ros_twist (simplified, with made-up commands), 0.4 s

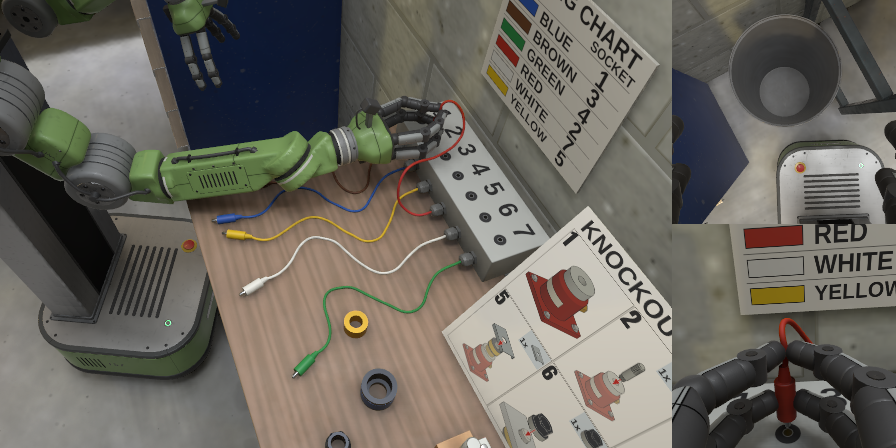R 755 -48 112, 90 44 2, 44 -90 -3, 0, tips 19 -6 147, 18 9 147, -18 13 146, -18 -11 146. L 327 188 8, 34 -1 -94, -6 -100 -1, 126, tips 18 74 147, 18 -74 147, -18 -74 147, -18 74 147. Camera 633 -720 777, -3 56 -83, 100 8 2

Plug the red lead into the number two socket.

right_twist: {linear: {x: 0.001, y: 0.002, z: -0.026}, angular: {x: 0.00, y: 0.00, z: 0.00}}
right_gripper: {position: 0.000}
right_thumb: {thumb_x: 0.000, thumb_y: 0.000, thumb_z: 0.000}
right_index: {index_x: 0.000, index_y: 0.000, index_z: 0.000}
right_middle: {middle_x: 0.000, middle_y: 0.000, middle_z: 0.000}
right_ring: {ring_x: 0.000, ring_y: 0.000, ring_z: 0.000}
left_twist: {linear: {x: 0.000, y: 0.000, z: 0.000}, angular: {x: 0.00, y: 0.00, z: 0.00}}
left_gripper: {position: 0.126}
left_thumb: {thumb_x: 0.000, thumb_y: 0.000, thumb_z: 0.000}
left_index: {index_x: 0.000, index_y: 0.000, index_z: 0.000}
left_middle: {middle_x: 0.000, middle_y: 0.000, middle_z: 0.000}
left_ring: {ring_x: 0.000, ring_y: 0.000, ring_z: 0.000}
